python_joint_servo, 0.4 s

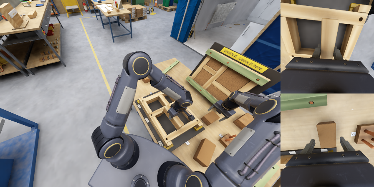R joints 4 51 -18 72 -6 53 26, 569 -342 96, 0 0 -100, -61 -79 0, 86. L joints -23 51 19 99 -40 52 -58, 396 -54 134, 0 0 -100, -80 60 0, 38. Torso joints 587. Base. Head 26 53. Camera 41 31 773, 55 26 -80, 43 -90 0
right.servo_j([0.076, 0.895, -0.316, 1.259, -0.112, 0.920, 0.455])
right.gripper.move(0.086)
left.servo_j([-0.409, 0.898, 0.328, 1.735, -0.705, 0.899, -1.017])
left.gripper.move(0.038)
torso.move(0.587)
base.move(0.000, 0.000, 0.000)
head.move(0.449, 0.918)

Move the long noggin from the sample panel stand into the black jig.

left.servo_j([-0.394, 0.928, 0.326, 1.725, -0.706, 0.893, -1.037])
left.gripper.move(0.028)
head.move(0.450, 0.920)
